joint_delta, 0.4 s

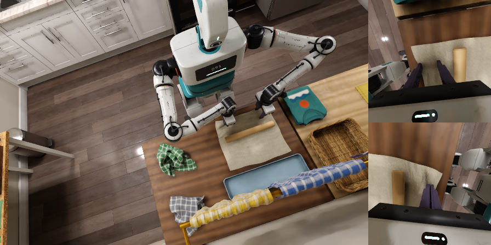R joints 81 14 -98 116 78 -85 14, 306 -2 828, 0 0 -100, -100 3 0, 2. L joints 89 57 -110 131 76 -75 -15, 322 214 816, 0 0 -100, 100 -3 0, 50. Torso joints 343. Base. Camera 662 -225 1976, -37 -1 -93, 33 93 -14

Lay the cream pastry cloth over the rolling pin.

R501500501500501499500501 L495499495498492506501493 B500500500
